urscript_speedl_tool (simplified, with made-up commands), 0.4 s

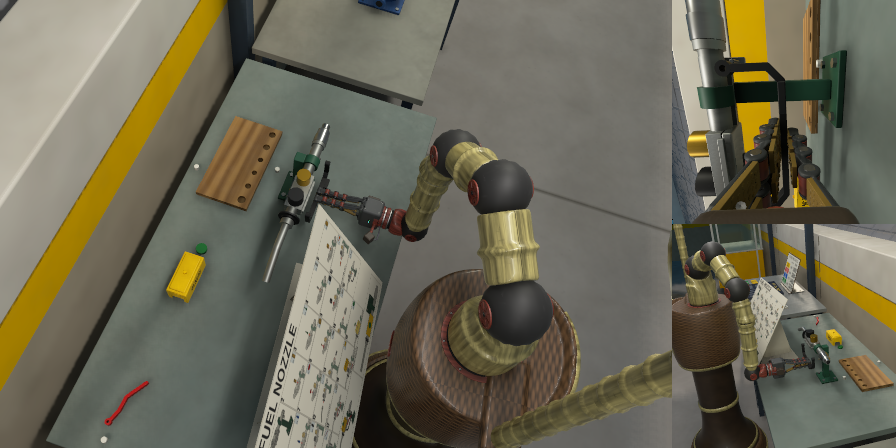R 98 1474 837, -95 0 30, 0 100 1, 7. Base. Camera 1556, 8 89 45, 100 -9 0

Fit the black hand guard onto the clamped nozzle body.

speedl(in_tool([0.016, -0.001, 0.028, -0.03, 0.02, 0.01]), a=5)
rq_move(255)
set_base([0.000, 0.000, 0.000])
